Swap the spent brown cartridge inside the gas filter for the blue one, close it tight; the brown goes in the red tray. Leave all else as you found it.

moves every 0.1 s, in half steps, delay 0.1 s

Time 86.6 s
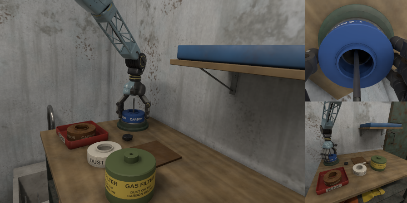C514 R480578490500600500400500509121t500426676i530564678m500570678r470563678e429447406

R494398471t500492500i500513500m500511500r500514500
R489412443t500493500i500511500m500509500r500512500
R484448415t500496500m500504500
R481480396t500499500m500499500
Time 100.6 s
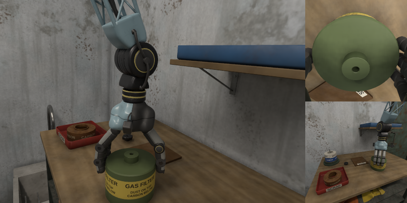C514 R489576365500600500400500509136t500418677i530573678m500577678r470573678e437409334

Rt500535503i500482502m500479502r500481502
Rm500479502
R499486502t500532502i500483501m500478502r500483501
R498460503m500477502
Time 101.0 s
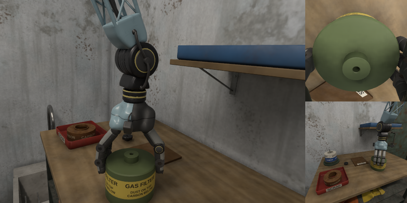C514 R489575365500600500400500509131t500422677i530571679m500576678r470570679e436409334

R499428512
R498400528t500531502i500484501m500478502r500484501e445448498
R496400554t500529502i500485501m500479502e445454512
R494416581t500528503i500486501r500485501e458468529
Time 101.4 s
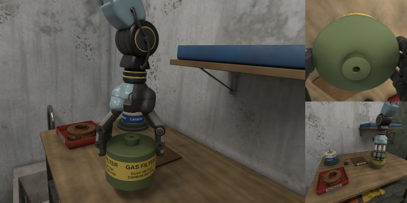C514 R489559370500600500400500509131t500422677i530570679m500576678r470570679e427400334

R491440599t500527503m500480502r500486501e474484540
R490456608t500526503i500487501m500481502r500487501e485494548
R489464612t500525503i500488501e490502552
R489468612m500482502r500488501e492506553
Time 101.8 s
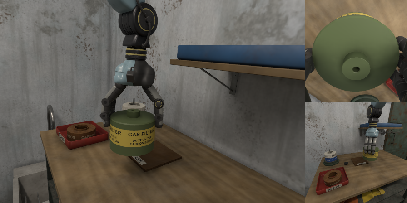C514 R488550388500600499400500509131t500421676i530570679m500576678r470570679e423397340

R489468612t500524503e493508551
R490468611e495508553
R491466613
R491466613
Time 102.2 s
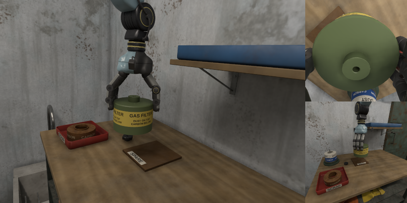C514 R486543413500600499400500509131t500421676i530570679m500576678r470570679e422399353

R489468612
R490466611
R490466611
R489468612
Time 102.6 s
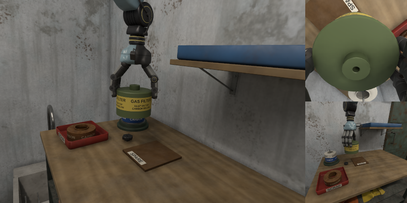C514 R484537436500600499400500509131t500421676i530570679m500576678r470570679e422403364

R489468612
R489468612
R489466612
R489468612
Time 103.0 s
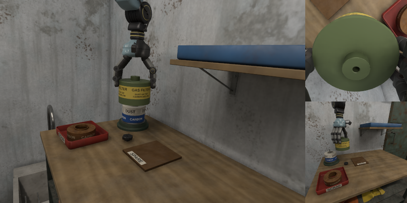C514 R482532456500600499400500509131t500421676i530570679m500576678r470570679e422407373

R489468612
R491474613
R491496606
R491532592
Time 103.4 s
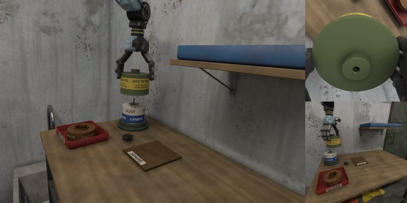C514 R480527481500600499400500509131t500421676i530570679m500576678r470570679e423419389

R494564564
R496582534
R500570510
R498538499
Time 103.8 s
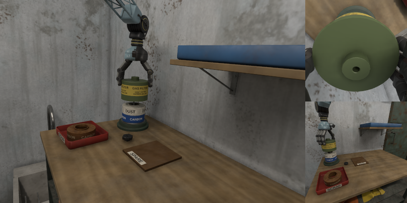C514 R480542490500600499400500509131t500421676i530570679m500576678r470570679e425431398

hold
R500494497
hold
hold
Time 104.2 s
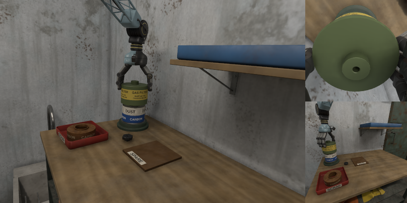C514 R480543490500600500400500509131t500421676i530570679m500576678r470570679e425431398

hold
hold
R500494497
hold
hold
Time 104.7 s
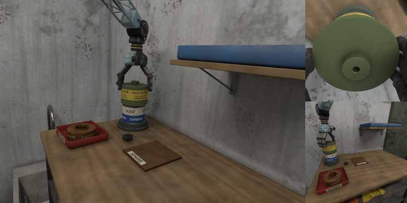C514 R480543490500600500400500509131t500421676i530570679m500576678r470570679e425430398

hold
hold
R500522500
R500550503
R500570503
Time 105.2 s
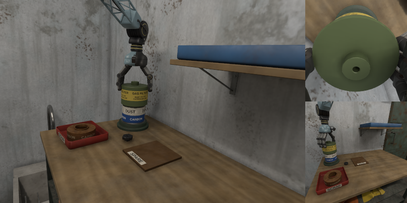C514 R480546490500600500400500509131t500421676i530570679m500576678r470570679e426431398

R502566501
R500554497
R500546497
R498538499
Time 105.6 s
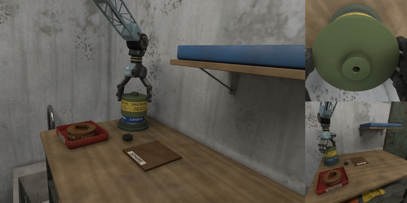C514 R480560490500600500400500509131t500421676i530570679m500576678r470570679e428439401

R500534497
R501532498
R501530498
R500516500t500522503i500489501r500488501
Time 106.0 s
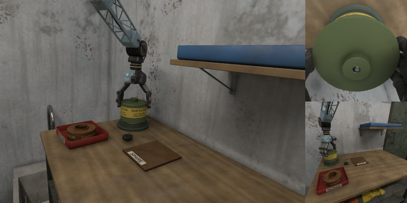C514 R480567490500600500400500509131t500422676i530571679m500576678r470571679e429441402

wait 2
R501504498t500517503i500491501m500486502r500491501
Rt500506501i500497500m500495501r500497500
Rt500499500i500501500m500501500r500501500
hold
Rt500499500
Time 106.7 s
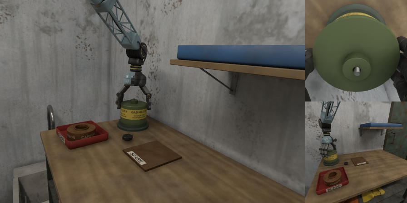C514 R480568490500600500400500509135t500420676i530573678m500578678r470572678e430443403

R500498500t500499500i500500501m500500501r500500501
R500470500t500497500i500502500m500502500r500502500
R500440500t500494500i500509500m500506500r500509500
R500424500t500492500i500512500m500509500r500513500
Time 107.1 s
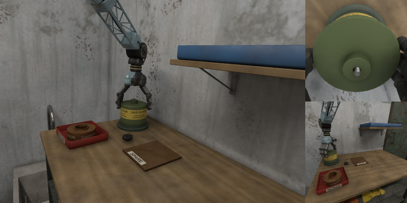C514 R480565490500600500400500509139t500418676i530574679m500580678r470574678e429440401

R500432500t500491500m500506501r500509500
R500460500t500496501i500508500m500506500r500509500
R500482500t500496500i500506500
hold
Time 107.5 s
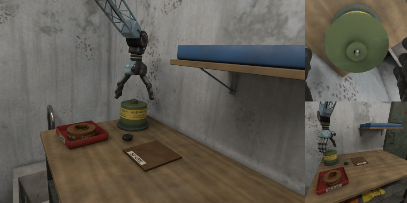C514 R480554490500600500400500509152t500409676i530588678m500589678r470588678e427435400

Rr500501500
hold
hold
R499514460t500502500i500498500m500497501r500498500e498478482
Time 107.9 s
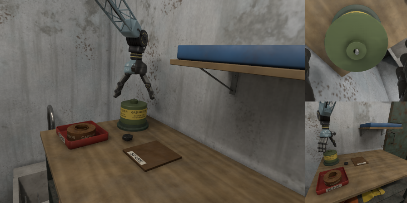C514 R480554490500600500400500509152t500407676i530591678m500591678r470590678e427435400

R498528420t500505500i500494500m500494501r500495500
R498536388t500508500i500491500m500491501r500492500
R497534387t500510500i500490500m500489500r500490500
R497538387t500511499i500490499m500490499r500490499
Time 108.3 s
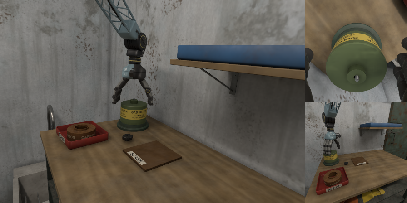C514 R479559475500600500400500509146t500414676i530583679m500583679r470583679e428429393

R495538389t500509499i500490499m500490499r500490499
R497544390t500507499i500490499m500490499r500490499
R497552397t500506500i500490500m500490500r500489500
R497568424t500507500i500490500m500489500r500489500
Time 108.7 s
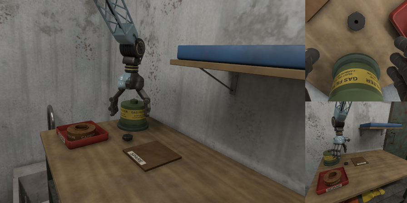C514 R478569450500600500400500509120t500425676i530569678m500568678r470569678e431421380

R499576453t500508500i500489500m500489500r500488500
R499556480t500508500i500488500m500489500r500488500
Rt500509500i500488500m500489500r500488500
R498498499t500509500i500488500m500488500r500489500
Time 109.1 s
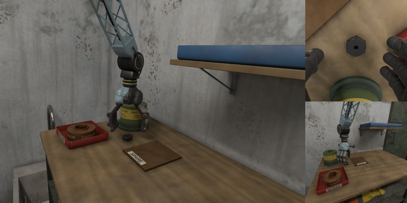C514 R478580444500600500400500509099t500433676i530556678m500556678r470555678e434425380

Rt500510500i500488500m500488500r500488500
Rt500510500i500489500m500489500r500495500
Rt500510500i500495500m500495500r500495500
Rt500510500i500496500m500496500r500496500
